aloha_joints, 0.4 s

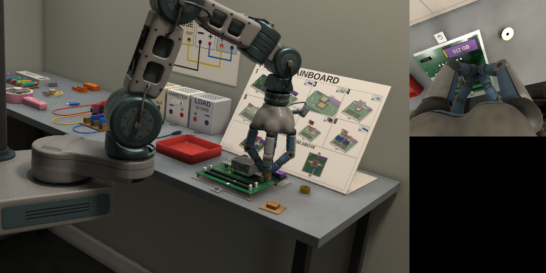R joints 44 -32 9 112 0 59 121, 513 -188 56, 0 0 -100, -68 -73 0, 6, tips 0 -12 155, 12 0 155, 0 13 155, -13 0 155. Torso joints 489. Base. Camera -235 -1089 469, 50 81 -29, 86 -50 9
[0.774, -0.564, 0.161, 1.949, 0.003, 1.030, 2.107, 0.04, 0.000, -0.012, 0.155, 0.012, 0.000, 0.155, 0.000, 0.013, 0.155, -0.013, 0.000, 0.155, 0.489, 0.000, 0.000, 0.000]

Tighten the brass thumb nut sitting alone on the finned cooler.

[0.806, -0.608, 0.158, 1.917, 0.004, 1.066, 2.134, 0.15, 0.000, -0.021, 0.157, 0.022, 0.000, 0.158, 0.000, 0.022, 0.158, -0.022, 0.000, 0.158, 0.489, 0.000, 0.000, 0.000]
